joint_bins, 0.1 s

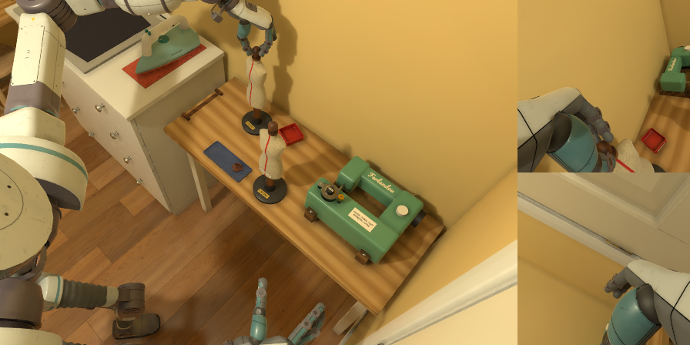R joints 27 17 -9 136 19 -31 95, 641 -82 1023, 50 86 12, 86 -50 1, 119, tips 21 -14 152, 30 130 154, 6 130 155. L joints 51 103 -14 100 -84 59 -168, 637 652 1124, 0 0 -100, -100 -7 0, 18, tips 22 -37 153, 34 -73 154, 9 -78 154. Torso joints 393. Base. Camera 544 -291 1930, 6 52 -85, 99 -10 0

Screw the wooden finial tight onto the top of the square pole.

128 128 128 128 128 128 128 255 128 128 128 128 128 128 128 128 128 122 135 130 134 116 127 162 40 128 128 128 128 128 128 128 128 128 128 128 128 128
